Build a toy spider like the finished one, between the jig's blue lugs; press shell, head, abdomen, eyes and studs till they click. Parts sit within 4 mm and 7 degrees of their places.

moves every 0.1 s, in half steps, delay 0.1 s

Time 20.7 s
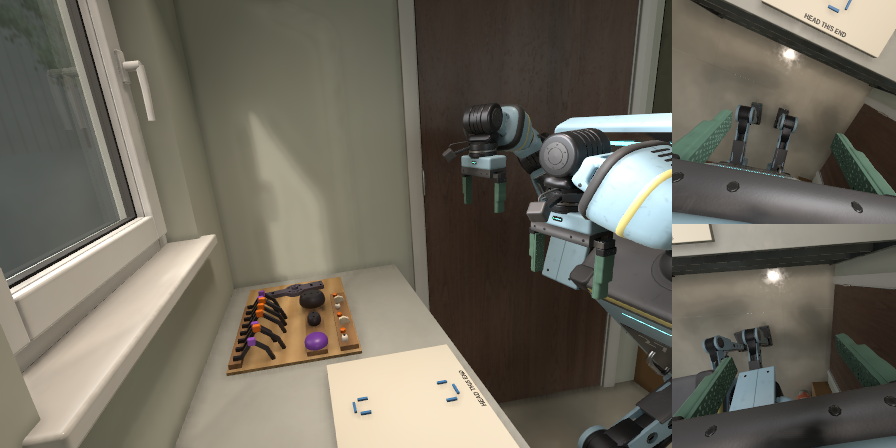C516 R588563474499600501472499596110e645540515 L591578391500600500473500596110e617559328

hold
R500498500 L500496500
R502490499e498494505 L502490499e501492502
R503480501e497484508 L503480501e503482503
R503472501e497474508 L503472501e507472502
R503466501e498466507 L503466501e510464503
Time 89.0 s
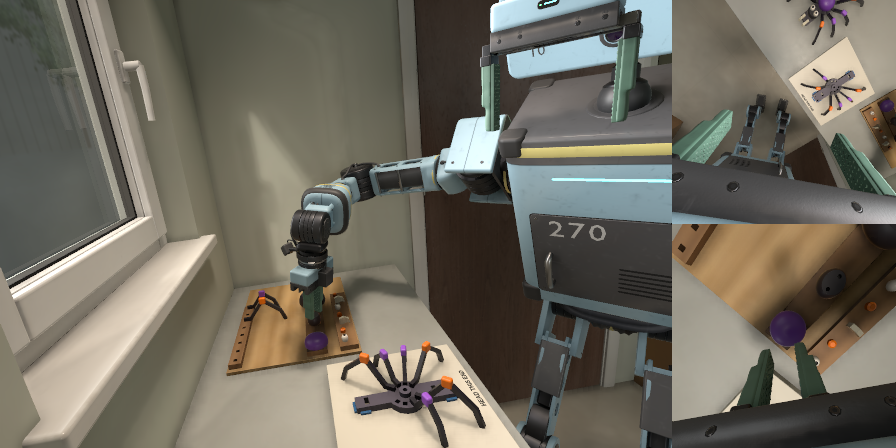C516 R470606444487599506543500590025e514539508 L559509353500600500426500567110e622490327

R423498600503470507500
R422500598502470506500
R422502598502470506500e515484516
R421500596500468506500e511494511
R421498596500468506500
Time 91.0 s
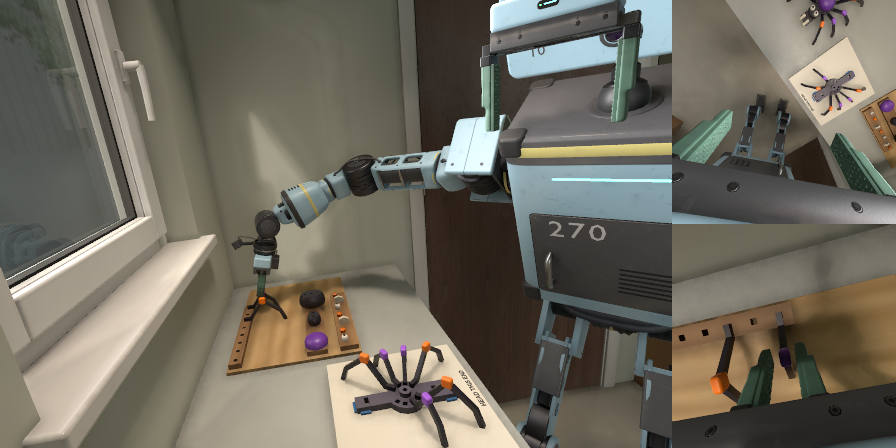C516 R428618495475597497489500599025e514541508 L559509353500600500426500567110e622490327

R501510502500500500483
hold
hold
hold
R499496498
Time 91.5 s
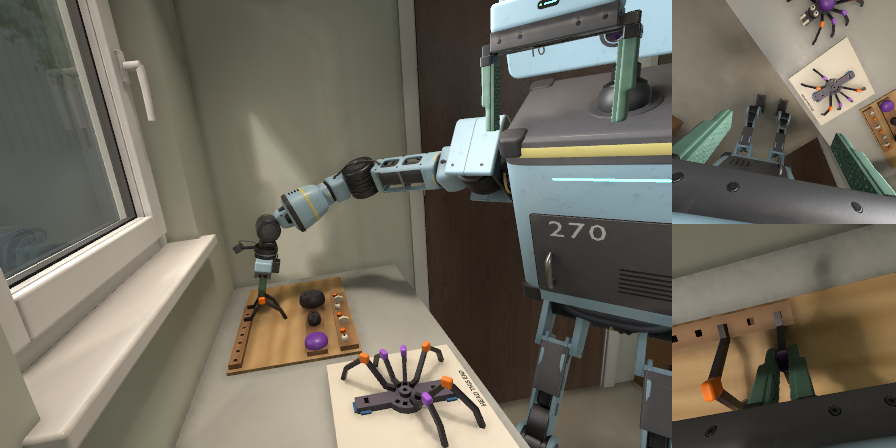C516 R429620496475597497489500599011e514541508 L559509353500600500426500567110e622490327

R499486498500500500495
R500470500
R501440497500498500500
R505414492500492500500
R519416471500474500500
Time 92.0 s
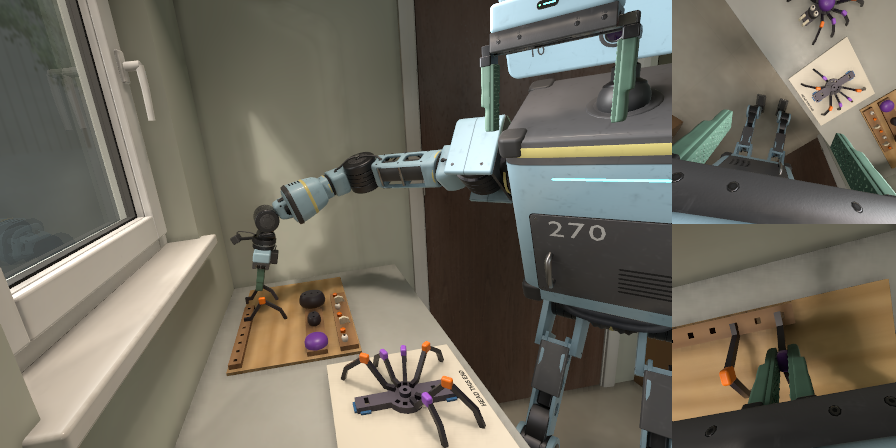C516 R429607495474597496486500599011e516535511 L559509353500600500426500567110e622490327

R532434449500452500500
R547464426499430498500
R558488411499416498500
R562500406497410499500
R564502405497408499500
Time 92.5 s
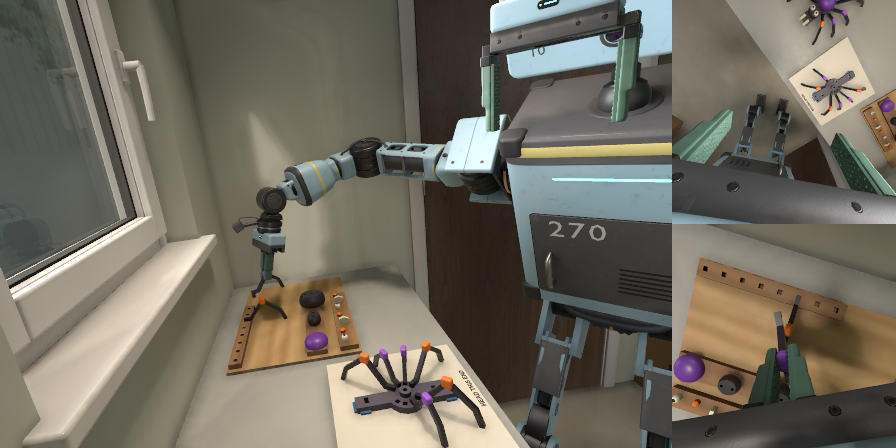C516 R442598474482597481427500569011e521527515 L559509353500600500426500567110e622490327

R567502406500406500500
R569500405500406500500
R567500406497406499500
R568500408497406499500
R568500410499406498500
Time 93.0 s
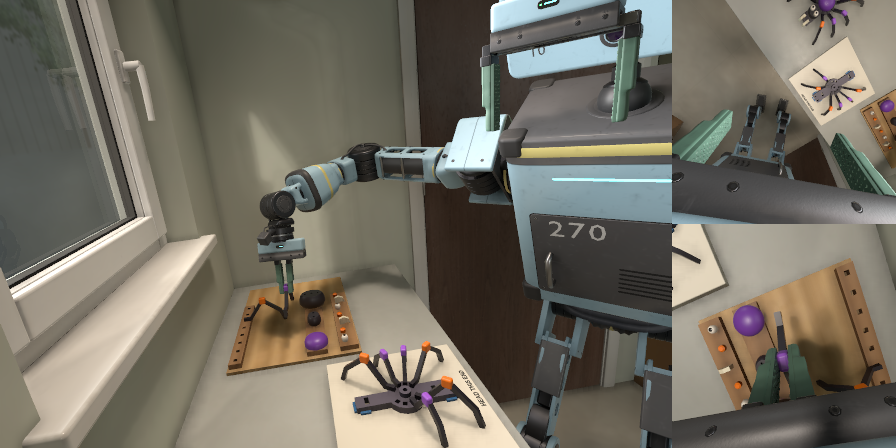C516 R461598448504597474401500485011e517533512 L559509353500600500426500567110e622490327

R566500410500406500500
R565500411500406500500
R565500413500408500500e464552439
R566500415500408500500e464550428
R563498414498408501500e467552420
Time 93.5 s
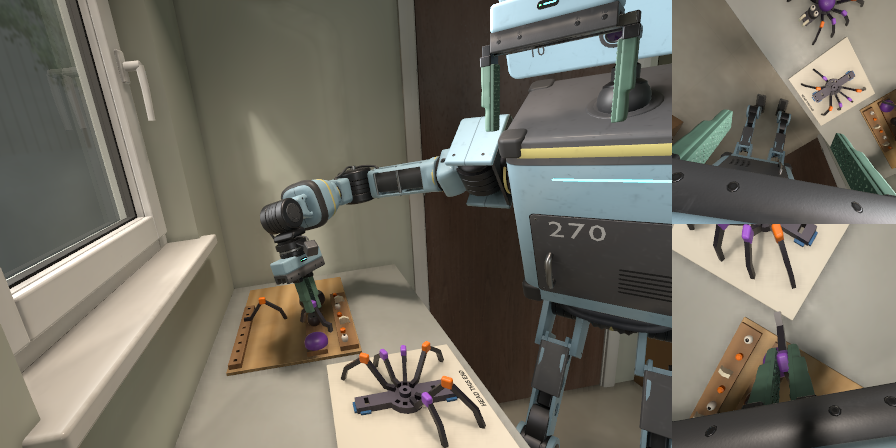C516 R480598424522597488450500413011e508548496 L559509353500600500426500567110e622490327

R563500414497408499500e470548411
R563500414499406498500e473542401
R560500417500406500500e477530395
R560500415500408500500e480502396
R559500413498408501500e482478396
